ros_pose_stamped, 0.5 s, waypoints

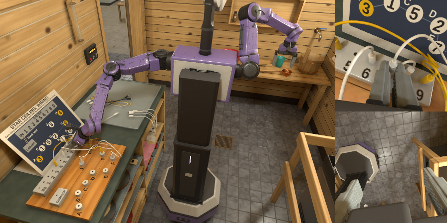R 348 -472 361, 0 0 -100, 0 -100 0, 94. L -415 632 107, -17 71 -68, 97 24 0, 10. Base. Camera -1125 -88 1023, 76 19 -62, 25 -97 1
right_pose: {position: {x: 0.3481, y: -0.4722, z: 0.3608}, orientation: {x: 1.000, y: 0.000, z: 0.000, w: 0.000}}
right_gripper: {position: 0.0940}
left_pose: {position: {x: -0.4150, y: 0.6318, z: 0.1066}, orientation: {x: -0.565, y: -0.723, z: -0.247, w: 0.313}}
left_gripper: {position: 0.0103}
base: {forward: 0.0000, left: 0.0000, turn_left: 0.000}

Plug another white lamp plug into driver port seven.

right_pose: {position: {x: 0.3483, y: -0.4726, z: 0.3605}, orientation: {x: 1.000, y: 0.000, z: 0.000, w: 0.000}}
left_pose: {position: {x: -0.4171, y: 0.6445, z: 0.0887}, orientation: {x: -0.564, y: -0.723, z: -0.246, w: 0.314}}
left_gripper: {position: 0.0000}
base: {forward: -0.0003, left: 0.0000, turn_left: -0.001}
